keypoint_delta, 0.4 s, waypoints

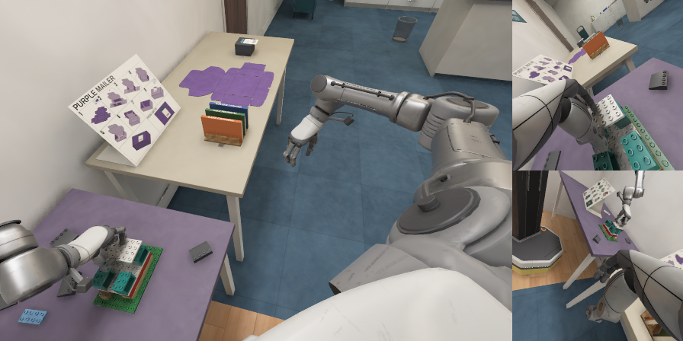R 157 615 598, 0 100 0, -84 0 -54, 57, tips 13 14 134, 25 87 136, 7 88 135, -11 43 71. L -383 659 272, 2 99 10, -17 10 -98, 20, tips 16 -26 123, 17 -77 124, 7 -48 68, -11 -47 60. Base. Camera 778, 0 75 66, 100 0 0

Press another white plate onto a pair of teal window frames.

R500500500496500497504500502t500500500r500500500 L498516498508498511503501481t501488496i502512496m500501500r500501500 B500500500
